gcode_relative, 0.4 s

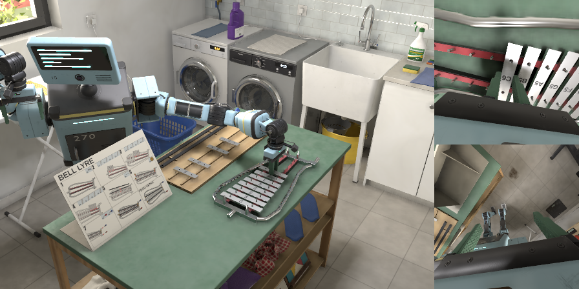R 361 -238 385, 0 0 -100, 0 -100 0, 110. L 475 720 44, 0 0 -100, 60 -80 0, 24. Base. Camera 1956 20 1145, -82 25 -51, 29 96 0

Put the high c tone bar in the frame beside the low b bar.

T2 G91 G1 X0.3 Y0.0 Z-5.2 A0.0 B0.0 C0.0 S0.0
